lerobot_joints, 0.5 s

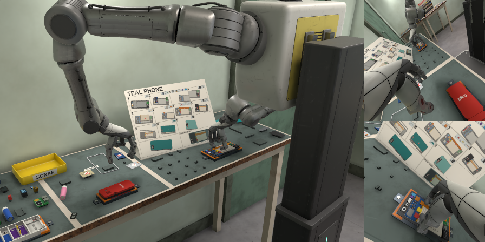R joints 24 43 -82 121 0 -80 93, 401 -133 25, -15 1 -99, 99 -4 -15, 15, tips 16 30 122, 17 75 124, 7 47 80, -11 44 71. L joints 83 63 -146 102 25 24 23, 475 311 97, 0 0 -100, 3 100 0, 63, tips 12 -11 134, 25 -91 135, 6 -90 135, -11 -43 72. Torso joints 898. Base. Camera -518 901 697, 69 -62 -37, -66 -75 2
{"right_j1.pos": 23.7, "right_j2.pos": 43.0, "right_j3.pos": -82.2, "right_j4.pos": 120.5, "right_j5.pos": -0.5, "right_j6.pos": -80.1, "right_j7.pos": 93.3, "right_grip.pos": 14, "right_thumb_x.pos": 16.2, "right_thumb_y.pos": 29.6, "right_thumb_z.pos": 122.3, "right_index_x.pos": 17.2, "right_index_y.pos": 74.6, "right_index_z.pos": 124.1, "right_middle_x.pos": 6.6, "right_middle_y.pos": 46.9, "right_middle_z.pos": 80.1, "right_ring_x.pos": -10.7, "right_ring_y.pos": 43.5, "right_ring_z.pos": 71.0, "left_j1.pos": 82.9, "left_j2.pos": 63.5, "left_j3.pos": -146.1, "left_j4.pos": 102.2, "left_j5.pos": 24.9, "left_j6.pos": 23.9, "left_j7.pos": 22.8, "left_grip.pos": 61, "left_thumb_x.pos": 12.1, "left_thumb_y.pos": -11.1, "left_thumb_z.pos": 133.8, "left_index_x.pos": 25.4, "left_index_y.pos": -90.9, "left_index_z.pos": 135.5, "left_middle_x.pos": 6.4, "left_middle_y.pos": -90.4, "left_middle_z.pos": 135.1, "left_ring_x.pos": -10.6, "left_ring_y.pos": -43.3, "left_ring_z.pos": 71.6, "t1.pos": 897.9, "forward.pos": 0.0, "left.pos": 0.0, "turn_left.pos": 0.0}

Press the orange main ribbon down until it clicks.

{"right_j1.pos": 24.0, "right_j2.pos": 43.2, "right_j3.pos": -81.8, "right_j4.pos": 121.2, "right_j5.pos": 1.0, "right_j6.pos": -81.0, "right_j7.pos": 92.8, "right_grip.pos": 20, "right_thumb_x.pos": 16.4, "right_thumb_y.pos": 29.7, "right_thumb_z.pos": 122.3, "right_index_x.pos": 15.1, "right_index_y.pos": 85.7, "right_index_z.pos": 128.5, "right_middle_x.pos": 6.5, "right_middle_y.pos": 47.2, "right_middle_z.pos": 80.6, "right_ring_x.pos": -10.7, "right_ring_y.pos": 43.5, "right_ring_z.pos": 71.1, "left_j1.pos": 82.9, "left_j2.pos": 63.5, "left_j3.pos": -146.1, "left_j4.pos": 102.2, "left_j5.pos": 24.9, "left_j6.pos": 23.8, "left_j7.pos": 22.8, "left_grip.pos": 61, "left_thumb_x.pos": 11.9, "left_thumb_y.pos": -10.9, "left_thumb_z.pos": 133.8, "left_index_x.pos": 25.5, "left_index_y.pos": -91.0, "left_index_z.pos": 135.5, "left_middle_x.pos": 6.4, "left_middle_y.pos": -90.5, "left_middle_z.pos": 135.1, "left_ring_x.pos": -10.5, "left_ring_y.pos": -43.3, "left_ring_z.pos": 72.0, "t1.pos": 897.7, "forward.pos": 0.1, "left.pos": 0.0, "turn_left.pos": 0.0}
